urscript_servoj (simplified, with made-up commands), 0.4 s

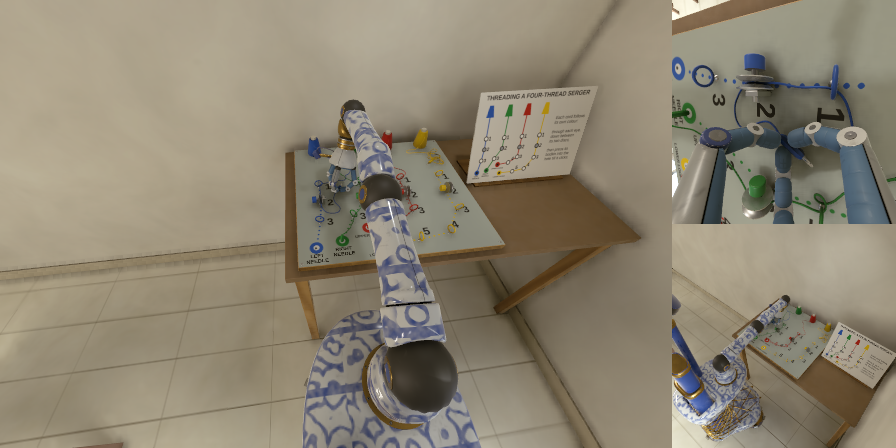R joints 2 72 18 20 -2 109 37, 626 69 798, -36 23 -91, 78 -46 -42, 10, tips 0 -13 131, 12 6 132, -11 6 132. Torso joints 367. Base. Head -6 51. Camera 16 143 1386, 62 -7 -78, -11 -99 0
servoj([0.0363, 1.2581, 0.3182, 0.3503, -0.0334, 1.8978, 0.6447])
rq_move(237)
set_thumb([0.000, -0.013, 0.131])
set_index([0.012, 0.006, 0.132])
set_middle([-0.011, 0.006, 0.132])
set_torso([0.367])
set_base([0.000, 0.000, 0.0000])
set_head([-0.1133, 0.8975])

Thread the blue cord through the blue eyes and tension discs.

servoj([0.0328, 1.2665, 0.3029, 0.3339, -0.0208, 1.9109, 0.6393])
rq_move(241)
set_index([0.011, 0.006, 0.131])
set_middle([-0.010, 0.005, 0.132])
set_torso([0.365])
set_base([0.000, 0.000, 0.0001])
set_head([-0.1115, 0.8973])
